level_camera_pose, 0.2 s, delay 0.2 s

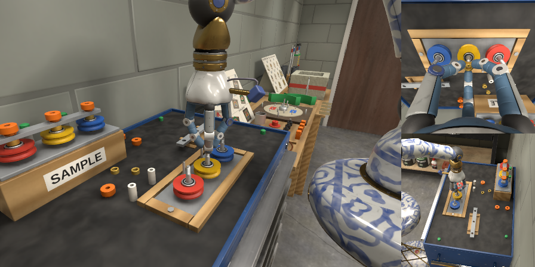R 17 211 424, 0 100 0, -86 0 -50, 14, tips 0 -14 147, 15 8 146, -12 8 147. Base. Camera 295, 0 41 91, 100 -1 0
R504553356500600500414500450014t500500500i500500500m500500500 B500500500

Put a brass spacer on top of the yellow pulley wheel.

R504557356500600500414500450000t500504499i497498498m504497498
